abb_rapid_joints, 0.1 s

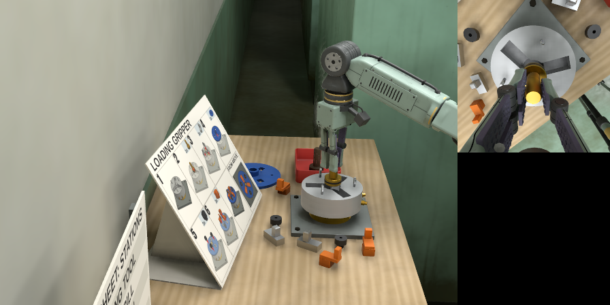R joints -90 109 68 97 -113 -108 13, 594 279 1014, 0 0 -100, -47 -88 0, 18. Torso joints 586. Base. Camera 289 1679 1656, 34 -85 -40, -93 -38 0
MoveAbsJ [-90.0,109.2,68.0,97.5,-113.2,-107.9,12.9], vmax, fine, tool0;
g_MoveTo 18.3;
Set_torso [586.1];
Set_base [0.0,0.0,0.0];

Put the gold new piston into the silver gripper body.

MoveAbsJ [-90.0,108.7,68.3,98.1,-112.7,-107.5,12.6], vmax, fine, tool0;
g_MoveTo 9.3;
Set_base [0.1,0.0,0.0];
